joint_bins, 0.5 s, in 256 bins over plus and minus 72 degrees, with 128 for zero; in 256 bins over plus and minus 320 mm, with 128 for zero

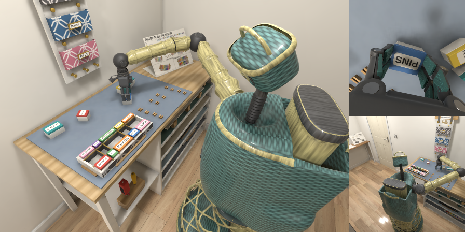R joints 121 54 61 103 106 83 22, 734 -320 61, 0 0 -100, 38 -93 0, 66. Torso joints 437. Base. Camera 195 574 768, 18 -73 -66, -96 -27 3

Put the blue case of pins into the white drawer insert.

130 128 131 127 130 133 127 136 128 128 128 128
